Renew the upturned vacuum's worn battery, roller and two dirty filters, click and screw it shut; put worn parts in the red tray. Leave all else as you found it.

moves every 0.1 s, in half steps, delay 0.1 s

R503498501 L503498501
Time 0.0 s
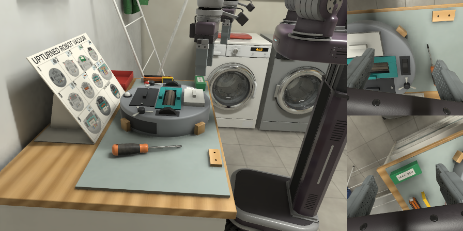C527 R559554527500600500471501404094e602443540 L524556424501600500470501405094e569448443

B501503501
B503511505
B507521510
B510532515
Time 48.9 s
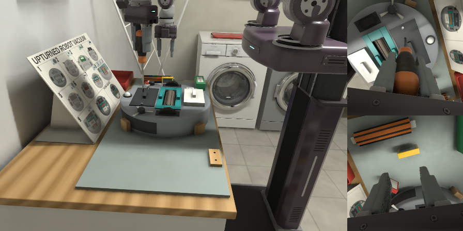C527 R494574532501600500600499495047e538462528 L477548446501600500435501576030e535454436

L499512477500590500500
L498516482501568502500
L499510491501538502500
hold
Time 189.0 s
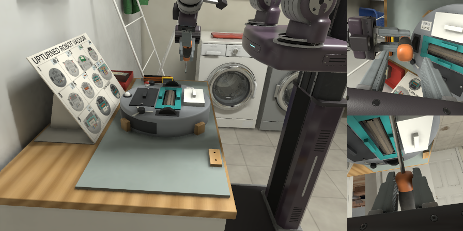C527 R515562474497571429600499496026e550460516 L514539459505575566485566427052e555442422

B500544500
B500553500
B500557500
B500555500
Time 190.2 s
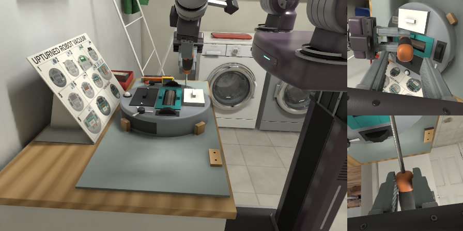C527 R513562436497571429600499496026e549460479 L512539420505575566485566427052e553442385

hold
hold
hold
hold
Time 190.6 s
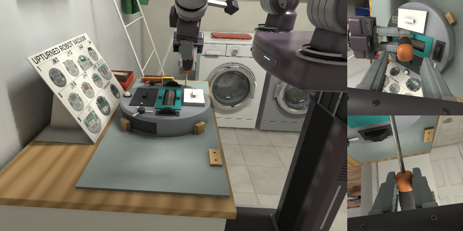C527 R513562434497571430600499496026e549460479 L512539419505574567485567427052e553442384

hold
L496514460491496508500
R500500496502502496500 L490532418480494517500
R485502476513516482500 L488542392474492522500
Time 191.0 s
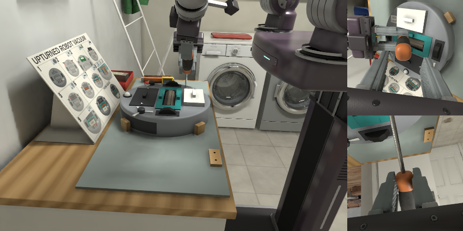C527 R513562435497571430600499496026e549460479 L511541414500577563484563424052e554442382

R468504457525532465500 L487546380468492520500
R453504442534546457500 L487548375465492515500
R447506436539554456500 L487548375464494511500
R447504436540558462500 L487546380466496505500
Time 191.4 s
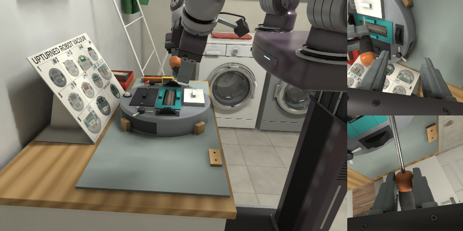C527 R504564423502586450590476463026e542458466 L508552385486590542481540410052e554444375

R451504439537558469500 L490542385468496502500
R448504438539562475500 L493542386468496499500
R446504437542566480500 L495544385466496496500
R444518439542568487500 L494544380467498490500
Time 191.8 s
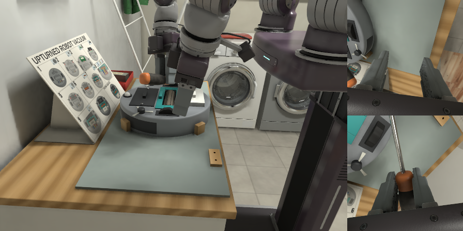C527 R494565411503596474563477426026e536463450 L506561364486596525483522404052e549449367

R446544442540568496500 L494544376470498486500
R456576454532554498500 L494544380473498484500
R477604475517532501500 L496540393476498485500
R494618494506514501500 L497526426482500487500
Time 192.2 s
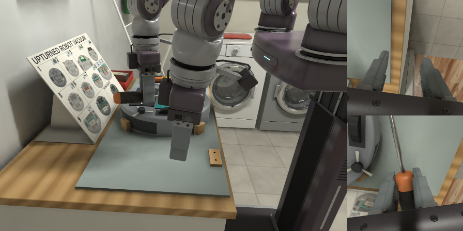C527 R484577399501600500526499403026e530487436 L505570338496600506486506401052e541458357

R502620503 L501508468
R503606505 L504498495
R503584505
R502562503 L503498501
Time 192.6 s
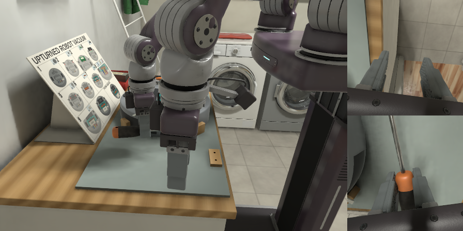C527 R484603399501600501523501403026e528506434 L505573331500600501485501401052e540460355

R502548503
R503532505
R503514505
hold
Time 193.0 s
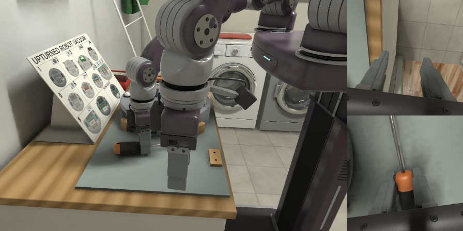C527 R483610399501600501523500403026e528513434 L505573331500600501485501401052e540460355

hold
hold
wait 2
R502496503
hold
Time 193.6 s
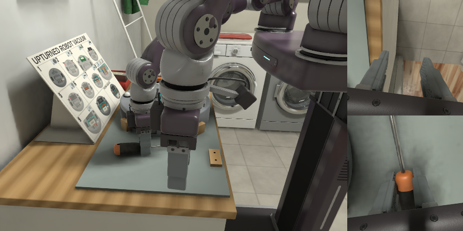C527 R484610399501600500523500403026e528513435 L505573331500600501486501401052e540460355

hold
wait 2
R504500502501500502523
hold
hold
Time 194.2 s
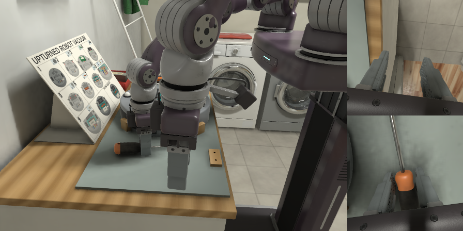C527 R484611399500600501523501403049e528513434 L505573331500600501486501401052e540460355

R501498502
R501494502
R501470502
R504440502
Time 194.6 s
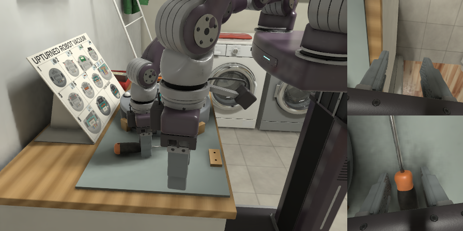C527 R484609399500600501523501403049e528511434 L505573331500600501486501401052e540460355

R506406506500492500500
R511390514500480500500
R523398528499454498500
R535422544501428497531
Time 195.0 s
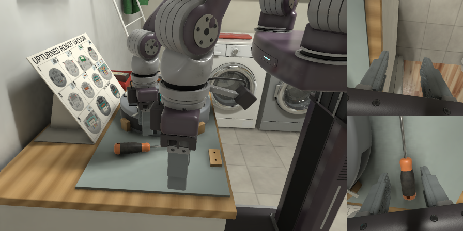C527 R485589402500600500539500408049e530489437 L505573331500600501486501401052e540460355

R540448551502414499500
R541470552502412499500
R541482552502412499500
R540488551502412499500
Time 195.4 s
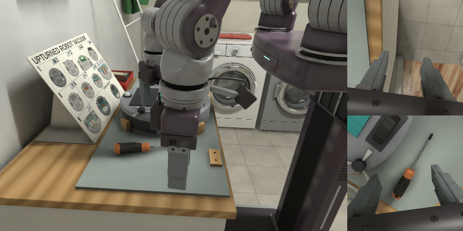C527 R493581412500600500586500449080e534474442 L505573331500600501486501401052e540460355

R537490547502420499500
R531492542501432497500
R519494526501460497500e500480507 Le500502500
R509498511500486500500
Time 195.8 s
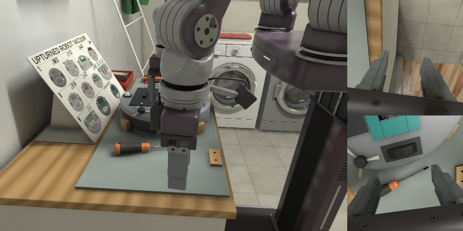C527 R499579420501600500600499495080e536468446 L505573331500600501486501401052e540460355

hold
hold
B500499500
B500492500
